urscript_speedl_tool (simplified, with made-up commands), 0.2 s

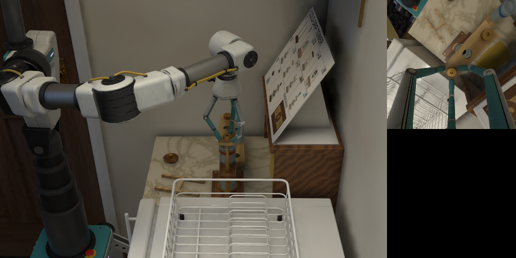R 66 864 1270, 0 100 0, 99 0 14, 37, tips 0 -24 199, 22 13 200, -21 13 199. Base. Camera 1134, -2 55 84, 100 4 0

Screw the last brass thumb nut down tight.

speedl(in_tool([0.000, 0.000, 0.000, 0.00, 0.00, 0.00]), a=5)
rq_move(200)
set_thumb([0.000, 0.000, 0.000])
set_index([0.000, 0.000, 0.000])
set_middle([0.000, 0.000, 0.000])
set_base([0.000, 0.000, 0.00])
